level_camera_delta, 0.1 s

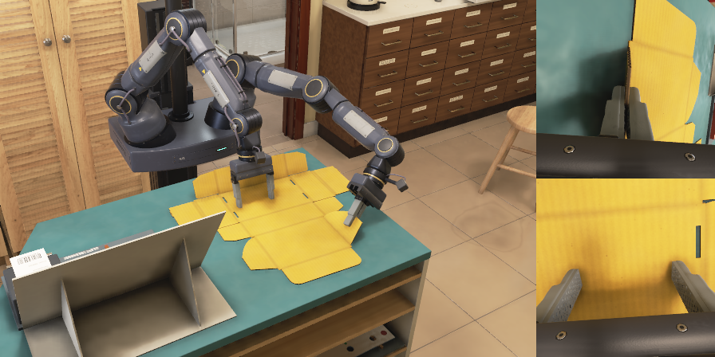R -21 987 1422, 12 96 -24, -89 0 -45, 89. L 232 975 1300, -49 64 -59, -60 -74 -30, 2. Base. Camera 1884, 1 54 84, 100 -2 0

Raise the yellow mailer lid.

R499507500501500501501 L500501500501500499498 B500500500
